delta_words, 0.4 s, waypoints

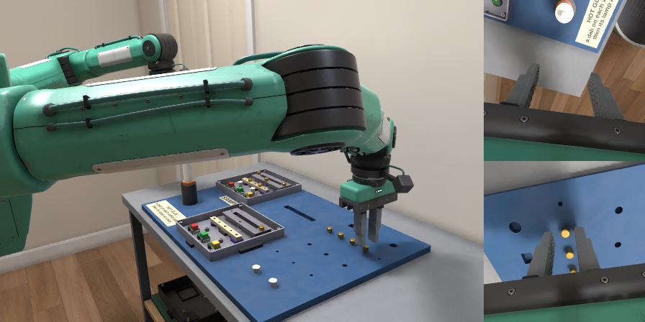R 230 392 738, 0 100 0, -86 0 -51, 26. L -211 217 1088, 0 100 0, -78 0 -62, 60. Base. Camera 438, -1 28 96, 100 5 0

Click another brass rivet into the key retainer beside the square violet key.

R left 1 down 14 tipaway 0 L right 0 B500500500
